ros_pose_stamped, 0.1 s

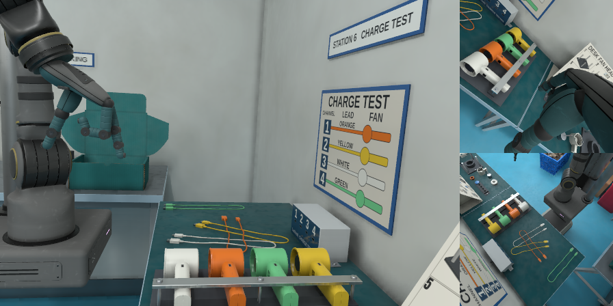R 219 -287 284, -9 3 -100, 99 -7 -9, 61, tips 13 -11 103, 13 89 104, 5 37 63. Base. Camera 345 -799 356, 15 98 -14, 99 -14 5
pose: {position: {x: 0.2190, y: -0.2865, z: 0.2841}, orientation: {x: -0.730, y: -0.681, z: 0.023, w: 0.043}}
gripper: {position: 0.0608}
thumb: {thumb_x: 0.0127, thumb_y: -0.0106, thumb_z: 0.1032}
index: {index_x: 0.0132, index_y: 0.0888, index_z: 0.1039}
middle: {middle_x: 0.0047, middle_y: 0.0367, middle_z: 0.0628}
base: {forward: 0.0000, left: 0.0000, turn_left: 0.000}

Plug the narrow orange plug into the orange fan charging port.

pose: {position: {x: 0.2505, y: -0.2914, z: 0.2513}, orientation: {x: -0.770, y: -0.626, z: 0.083, w: 0.090}}
gripper: {position: 0.0606}
thumb: {thumb_x: 0.0126, thumb_y: -0.0103, thumb_z: 0.1033}
index: {index_x: 0.0138, index_y: 0.0890, index_z: 0.1043}
middle: {middle_x: 0.0047, middle_y: 0.0368, middle_z: 0.0627}
